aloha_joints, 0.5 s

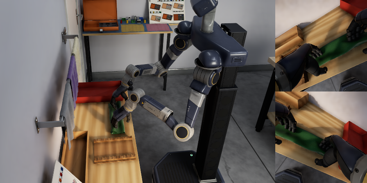R joints 40 34 -73 98 23 -79 45, 480 -78 43, -17 21 -96, 99 -1 -17, 50, tips 15 14 125, 21 79 125, 4 79 125, -13 80 122, -28 82 109. L joints 37 33 -71 97 22 -78 45, 484 69 39, -17 -21 -96, -99 1 17, 50, tips 15 -14 124, 21 -79 126, 4 -80 126, -13 -80 122, -28 -82 109. Torso joints 594. Base. Camera 557 1322 1057, -11 -83 -54, -99 12 1
[0.648, 0.577, -1.246, 1.685, 0.389, -1.357, 0.783, 0.52, 0.015, -0.014, 0.124, 0.021, -0.079, 0.126, 0.004, -0.080, 0.126, -0.013, -0.080, 0.122, -0.028, -0.082, 0.109, 0.695, 0.585, -1.276, 1.713, 0.401, -1.372, 0.794, 0.52, 0.015, 0.014, 0.125, 0.021, 0.079, 0.125, 0.004, 0.079, 0.125, -0.013, 0.080, 0.122, -0.028, 0.082, 0.109, 0.594, 0.000, 0.000, 0.000]

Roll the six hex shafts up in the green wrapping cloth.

[0.679, 0.568, -1.280, 1.711, 0.385, -1.364, 0.794, 0.52, 0.015, -0.015, 0.124, 0.021, -0.079, 0.126, 0.004, -0.080, 0.126, -0.012, -0.080, 0.122, -0.028, -0.082, 0.109, 0.705, 0.576, -1.283, 1.723, 0.394, -1.374, 0.793, 0.52, 0.015, 0.014, 0.125, 0.021, 0.079, 0.125, 0.004, 0.079, 0.125, -0.012, 0.079, 0.121, -0.027, 0.082, 0.109, 0.593, 0.000, 0.000, 0.000]
